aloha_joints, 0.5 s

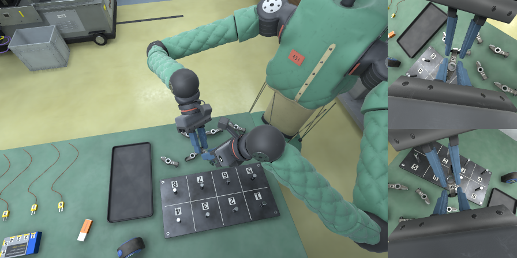R joints 66 42 -52 119 -99 74 -27, 723 -44 136, 28 62 -74, 94 -1 35, 23. L joints 62 30 -45 117 -107 87 -27, 725 -9 138, 27 -57 -78, -94 3 -34, 21. Torso joints 524. Camera 938 152 723, -36 -38 -85, -71 70 -1
[1.078, 0.527, -0.792, 2.041, -1.869, 1.517, -0.464, 0.19, 1.153, 0.725, -0.908, 2.076, -1.735, 1.296, -0.477, 0.21, 0.524]

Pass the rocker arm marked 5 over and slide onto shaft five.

[1.078, 0.527, -0.792, 2.042, -1.871, 1.517, -0.461, 0.00, 1.152, 0.725, -0.908, 2.076, -1.735, 1.295, -0.477, 0.46, 0.524]
